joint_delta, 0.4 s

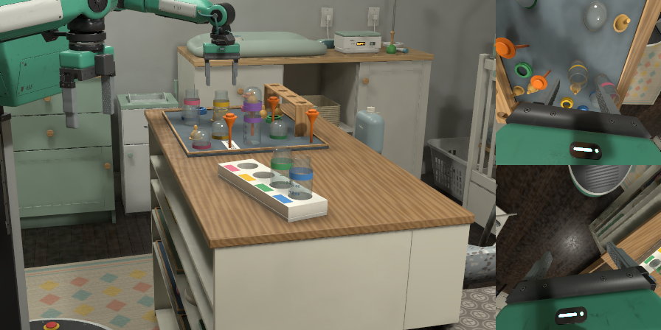R joints 91 64 -81 131 -83 97 -112, 421 -270 1097, 0 0 -100, 0 100 0, 110. L joints 86 113 -94 113 -92 82 -61, 302 648 997, -1 1 -100, -87 -49 0, 72. Torso joints 691. Base. Camera 1116 -1316 1385, -33 90 -30, 94 35 1

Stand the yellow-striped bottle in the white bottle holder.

L490495479495492470502500 B500500500
